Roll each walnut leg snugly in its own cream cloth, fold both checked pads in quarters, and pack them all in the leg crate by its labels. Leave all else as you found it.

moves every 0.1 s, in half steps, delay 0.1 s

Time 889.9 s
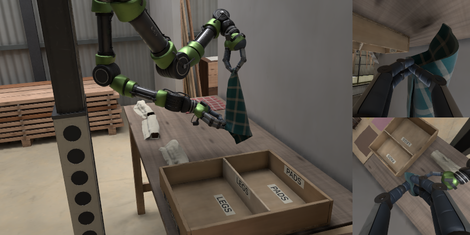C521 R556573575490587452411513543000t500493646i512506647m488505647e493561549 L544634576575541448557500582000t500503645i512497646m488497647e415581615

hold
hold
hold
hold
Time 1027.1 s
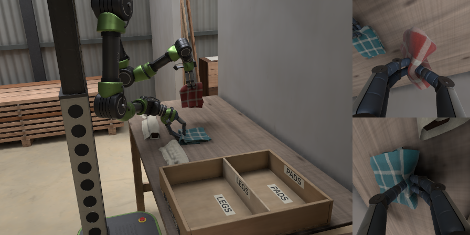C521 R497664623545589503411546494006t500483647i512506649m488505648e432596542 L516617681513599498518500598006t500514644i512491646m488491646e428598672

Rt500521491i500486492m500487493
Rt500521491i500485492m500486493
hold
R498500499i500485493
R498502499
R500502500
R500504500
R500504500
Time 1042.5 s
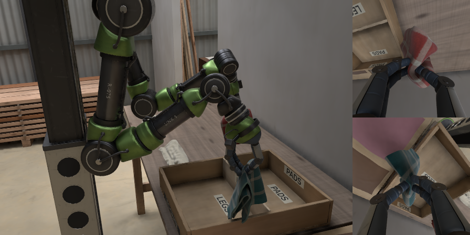C521 R540610437505599509414500550003t500487646i512507648m488507648e446597442 L557614551524597492507507600006t500514644i512491646m488491646e465597546

L499498493
L502498486
L504496474499498497500
L508496464
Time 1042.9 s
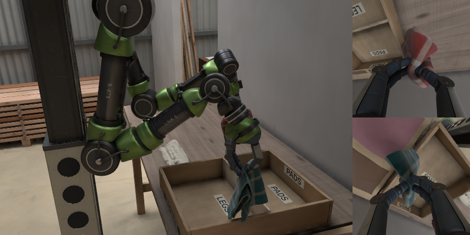C521 R540610437505599509414500550003t500487646i512507648m488507648e446597442 L557613550524597492507507600006t500514644i512491646m488491646e466597546

L511494453497498497500
L514494443497498497500
L517494431495498496500
L518494423495498496500
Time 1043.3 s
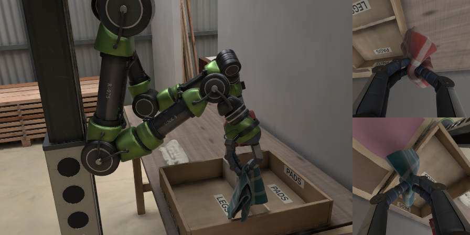C521 R540610437505599509414500550003t500487646i512507648m488507648e446597442 L559613543525596491506507600006t500514644i512491646m488491646e468596544

L519494415496498494500
L521494411496496494500
L522496409494496493500
L521496411493496495500
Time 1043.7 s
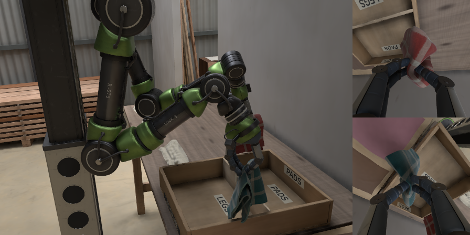C521 R540610437505599509414500550003t500487646i512507648m488507648e446597442 L563612529528595490505509599006t500514644i512491646m488491646e471595539

L521496411493498495500
L521498411495498496500
L522498409495496496500
L522498409
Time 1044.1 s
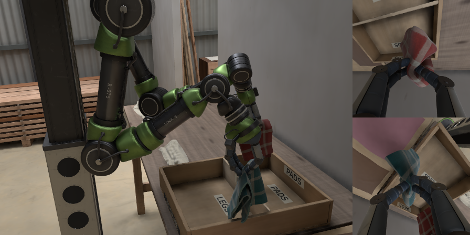C521 R540611437505599509414500550003t500487646i512507648m488507648e446597442 L567612514531594487503512599006t500514644i512491646m488491646e476593534

L520498407494496498500
L521500405
L520502407494498500500
L522502408494498500500
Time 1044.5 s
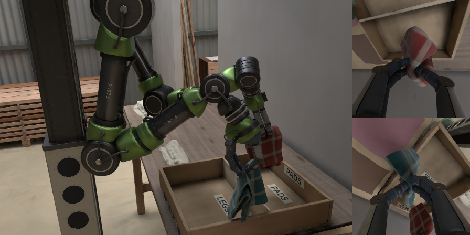C521 R540611437505599509414500550003t500487646i512507648m488507648e446596442 L571612498533594486501514599006t500514644i512491646m488491646e482589527

L522502409494496500500
L522502409
L519504411496496498500
L518506412494498500500
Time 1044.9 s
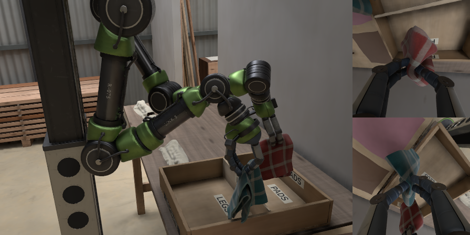C521 R540611437505599509414500550003t500487646i512507648m488507648e446596442 L575613482533593484499517599006t500514644i512491646m488491646e487583519

L519510415491496501500
L518518419490494503500
L517534427487492506500
L514550439486492507500
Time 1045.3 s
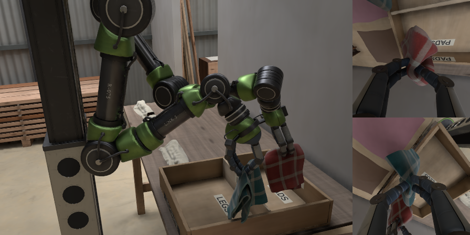C521 R540611437505599509414500550003t500487646i512507648m488507648e446596442 L579615467533593482497520598006t500513644i512491646m488491646e493576511

L511558461484492508500
L507558483485494509500
L503554499486496507500
L498548504489498506500
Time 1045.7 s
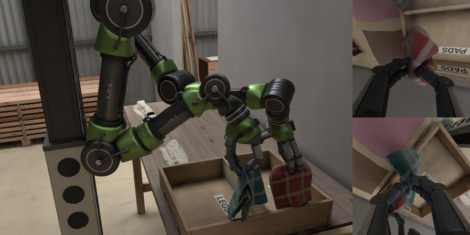C521 R540611437505599509414500550003t500487646i512507648m488507648e446596442 L581624459529593476492528596005t500513644i512491646m488491646e497571507

L498540504491498505500
L498530504494498504500
L498518504
L497508501497500501500
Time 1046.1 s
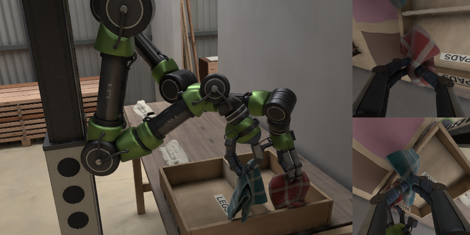C521 R540610437505599509414500550003t500487646i512507648m488507648e446596442 L581632459526592471489532594005t500513644i512491646m488491646e498571509

hold
hold
hold
hold
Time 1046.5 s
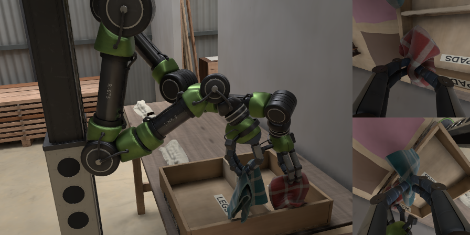C521 R540611437505599509414500550003t500487646i512507648m488507648e446596442 L581633459526592470489533594005t500513644i512491646m488491646e498571509

hold
hold
hold
hold
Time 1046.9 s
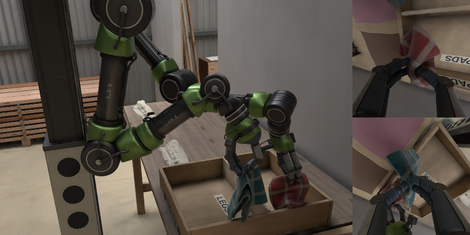C521 R540611437505599509414500550003t500487646i512507648m488507648e446596442 L581633459526592470489533594005t500513644i512491646m488491646e498571509

hold
hold
hold
L497498507
L495498511497498501500
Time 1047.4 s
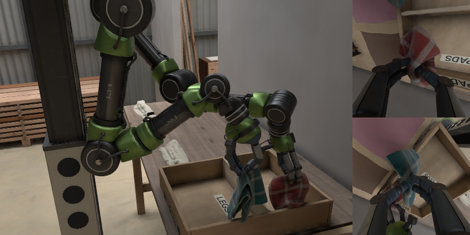C521 R540611437505599509414500550003t500487646i512507648m488507648e446596442 L581633459526592470489533594005t500513644i512491646m488491646e498571509

L492498519
L491500522497498503500
L491500527
L491500529497500503500
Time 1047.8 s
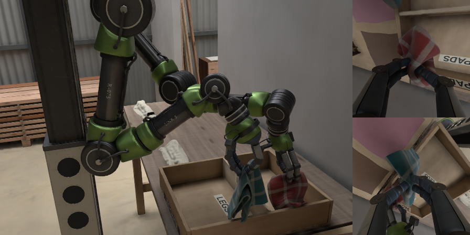C521 R540611437505599509414500550003t500487646i512507648m488507648e446596442 L581633461525592470488534593005t500513644i512491646m488491646e497573511

L492500529
L491502527497500503500
L493500523
L492500519497498501500
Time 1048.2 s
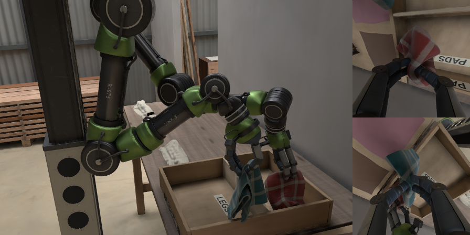C521 R540611437505599509414500550003t500487646i512507648m488507648e446596442 L580633466524592468488535593005t500513644i512491646m488491646e496576514

hold
hold
hold
hold
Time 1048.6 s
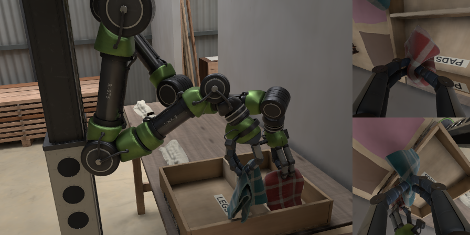C521 R540611437505599509414500550003t500487646i512507648m488507648e446596442 L579634468523592467487536592005t500513644i512491646m488491646e495577516

hold
hold
hold
hold
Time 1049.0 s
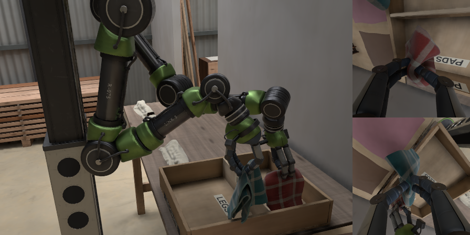C521 R540611437505599509414500550003t500487646i512507648m488507648e446596442 L579634468523592467487536592005t500513644i512491646m488491646e495577516

hold
hold
hold
hold
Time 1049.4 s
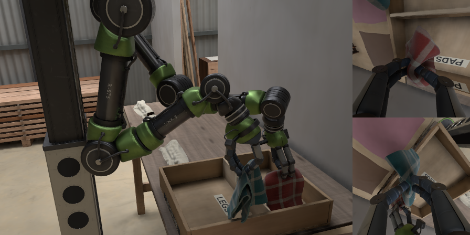C521 R540611437505599509414500550003t500487646i512507648m488507648e446596442 L579634468523592467487536592005t500513644i512491646m488491646e495577516

hold
hold
hold
hold
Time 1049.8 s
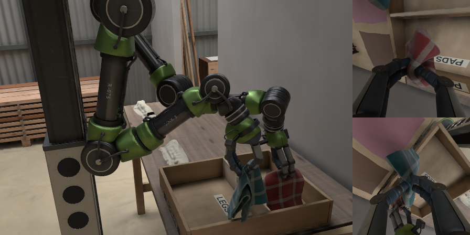C521 R540611437505599509414500550003t500487646i512507648m488507648e446596442 L579634468523592467487536592005t500513644i512491646m488491646e495577516

hold
hold
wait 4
L498500506498500499500
L495502511496500500500
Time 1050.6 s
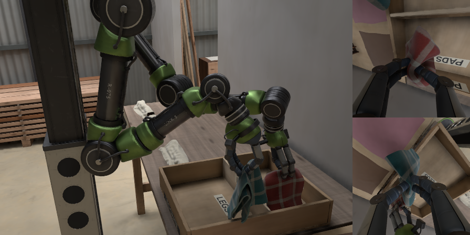C521 R540611437505599509414500550003t500487646i512507648m488507648e446596442 L579634468523592467487536592005t500513644i512491646m488491646e495577516

L493504517494500500500
L491508522492502499500
L491512529489502500500
L490514535487502499500
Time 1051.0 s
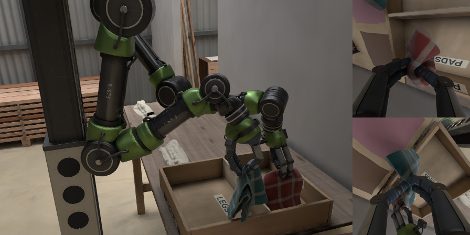C521 R540611437505599509414500550003t500487646i512507648m488507648e446596442 L579634470524591465487539591005t500513644i512491646m488491646e493579518

L488516540487502499500
L486516544486502498500
L486518546486500498500
L485520548487500501500
